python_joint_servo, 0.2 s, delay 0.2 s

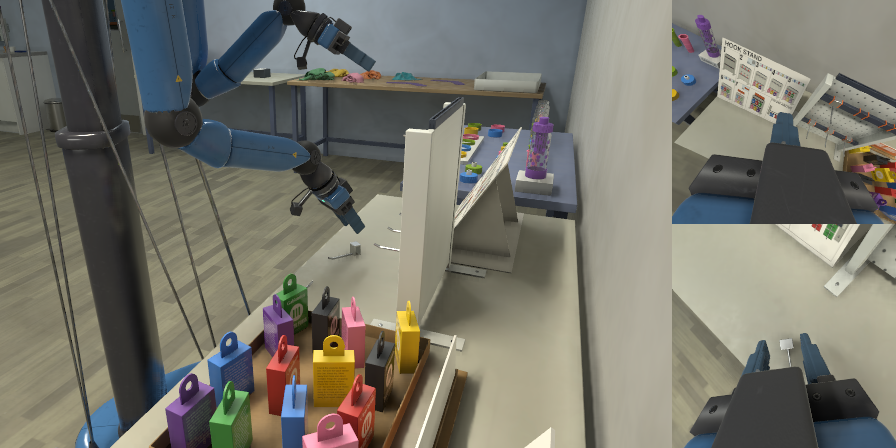R joints -36 -5 79 -11 -41 20, 444 11 827, 53 22 -82, 38 -92 0, 46. L joints -17 -9 141 0 -75 5, 490 89 1198, 80 -25 -54, -25 -97 7, 0. Torso joints 833. Base. Camera 258 -1136 1301, 12 92 -38, 99 -13 0
right.servo_j([-0.624, -0.080, 1.377, -0.201, -0.709, 0.344])
right.gripper.move(0.046)
left.servo_j([-0.305, -0.151, 2.461, -0.007, -1.311, 0.090])
left.gripper.move(0.000)
torso.move(0.833)
base.move(0.000, 0.000, 0.000)

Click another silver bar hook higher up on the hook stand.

right.servo_j([-0.625, -0.064, 1.330, -0.208, -0.679, 0.354])
